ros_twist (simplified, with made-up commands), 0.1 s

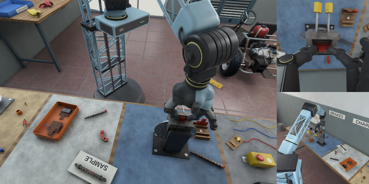R 827 -339 242, 4 8 -100, 81 59 8, 27, tips 0 -27 176, 30 99 174, 0 23 178, -30 99 174. Camera 891 -667 676, -45 51 -74, 72 69 3

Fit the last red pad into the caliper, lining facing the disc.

twist: {linear: {x: 0.002, y: 0.015, z: 0.087}, angular: {x: 0.00, y: 0.00, z: 0.00}}
gripper: {position: 0.042}
thumb: {thumb_x: 0.000, thumb_y: 0.021, thumb_z: 0.000}
index: {index_x: 0.000, index_y: 0.074, index_z: -0.057}
middle: {middle_x: 0.000, middle_y: 0.000, middle_z: 0.000}
ring: {ring_x: 0.000, ring_y: 0.028, ring_z: -0.028}
